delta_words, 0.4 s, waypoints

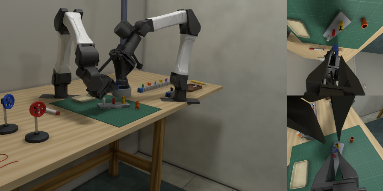R -110 286 1153, 50 65 57, 74 2 -68, 15. L -89 247 1174, -42 78 -46, 73 0 -68, 31. Camera 1186, 1 27 96, 100 -5 0

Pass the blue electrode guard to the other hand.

R right 0 tipaway 0 close 1 L left 9 down 28 near 10 ccw 1 tipleft 2
